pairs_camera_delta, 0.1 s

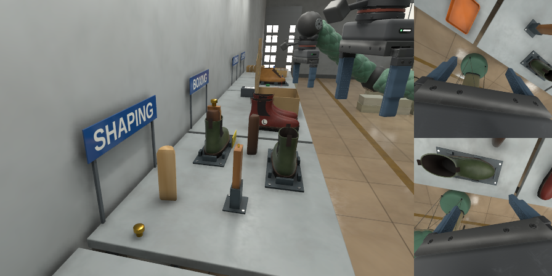R 373 -217 1062, 0 95 33, -16 -32 93, 110. L 260 -64 456, 0 94 35, -11 -35 93, 110. Camera 502, 0 -94 -35

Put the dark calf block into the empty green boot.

R: position x=-3 y=+3 z=+2 rotation rx=-0.2 ry=-1.1 rz=-0.2 | L: position x=+0 y=+0 z=+0
